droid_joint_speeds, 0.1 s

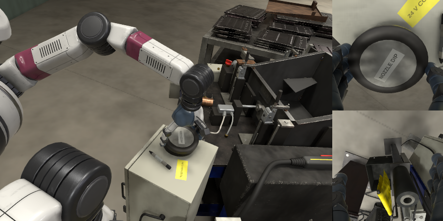R joints 170 48 67 115 119 88 151, 576 -214 99, 0 0 -100, 0 100 0, 126, tips 0 -75 145, 23 74 147, 0 74 147, -23 74 147. L joints 159 11 45 62 -49 -83 58, 773 165 47, -4 13 -99, -91 -42 -2, 115, tips 0 68 145, 23 -61 147, 0 -65 146, -23 -61 147. Torso joints 14. Camera 663 -368 555, 7 80 -60, 100 -3 8

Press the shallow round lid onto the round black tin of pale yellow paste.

[0.00, 0.00, 0.00, 0.00, 0.00, 0.00, 0.00, 0.00, 0.000, 0.000, 0.000, 0.000, 0.000, 0.000, 0.000, 0.000, 0.000, 0.000, 0.000, 0.000, 0.03, 0.08, -0.03, 0.09, -0.01, 0.04, -0.01, 0.20, 0.000, 0.000, 0.000, 0.000, 0.000, 0.000, 0.000, 0.000, 0.000, 0.000, 0.000, 0.000, 0.000]
